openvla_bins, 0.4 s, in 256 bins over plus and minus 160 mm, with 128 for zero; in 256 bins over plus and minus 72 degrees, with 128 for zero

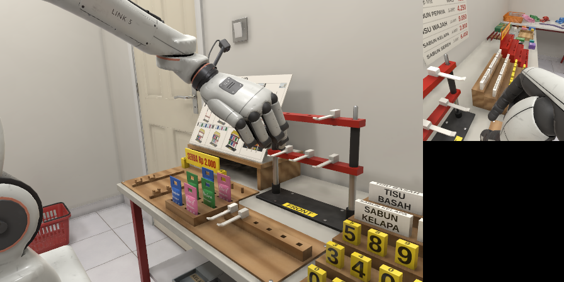R 136 2 683, 47 74 48, 59 14 -79, 7, tips 21 46 177, 22 87 178, 9 61 105, -14 57 94, -30 55 85. Base. Camera 376, -7 -97 -22

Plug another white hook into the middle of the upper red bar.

88 187 152 128 128 128 14 128 128 128 128 128 128 128 128 128 128 128 128 128 128 128 128 128 128
